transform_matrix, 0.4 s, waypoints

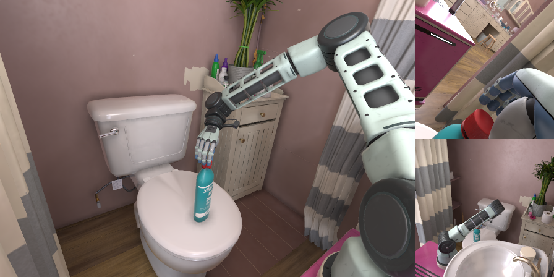R 753 -65 241, -23 26 -94, -62 70 35, 51, tips 13 8 104, 18 71 106, 3 72 106, -11 70 102, -23 72 92. Camera 283 314 603, 72 -55 -43, -57 -81 9
matrix: -0.746 -0.623 -0.234 0.753 -0.666 0.701 0.256 -0.065 0.005 0.347 -0.938 0.241; gripper: 0.051; thumb: 0.013 0.008 0.104; index: 0.018 0.071 0.106; middle: 0.003 0.072 0.106; ring: -0.011 0.070 0.102; little: -0.023 0.072 0.092

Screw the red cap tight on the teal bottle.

matrix: -0.753 -0.616 -0.233 0.753 -0.659 0.707 0.257 -0.062 0.006 0.347 -0.938 0.245; gripper: 0.049; thumb: 0.012 0.010 0.104; middle: 0.003 0.071 0.106; ring: -0.011 0.067 0.102; little: -0.023 0.069 0.092
